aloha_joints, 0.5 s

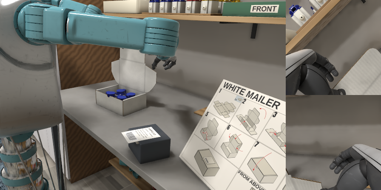R joints 88 59 -94 104 55 -29 93, 588 -191 1036, 18 68 -71, 97 -24 2, 47, tips 15 15 124, 21 77 125, 4 77 125. L joints 112 26 -105 106 41 -64 88, 584 39 1113, 37 -7 -93, -91 18 -37, 30, tips 16 -24 124, 21 -70 125, 4 -68 125. Torso joints 335. Base. Camera -221 -882 1269, 67 66 -33, 71 -71 2
[1.957, 0.447, -1.841, 1.851, 0.713, -1.114, 1.538, 0.31, 0.016, -0.024, 0.124, 0.021, -0.070, 0.125, 0.004, -0.068, 0.125, 1.544, 1.027, -1.638, 1.808, 0.953, -0.508, 1.625, 0.49, 0.015, 0.015, 0.124, 0.021, 0.077, 0.125, 0.004, 0.077, 0.125, 0.335, 0.000, 0.000, 0.000]

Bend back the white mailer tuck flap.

[1.911, 0.434, -1.851, 1.823, 0.663, -1.098, 1.553, 0.19, 0.016, -0.035, 0.122, 0.021, -0.063, 0.124, 0.004, -0.062, 0.124, 1.544, 1.027, -1.638, 1.808, 0.954, -0.507, 1.624, 0.34, 0.015, 0.025, 0.123, 0.021, 0.070, 0.125, 0.004, 0.071, 0.125, 0.335, 0.000, 0.000, 0.000]
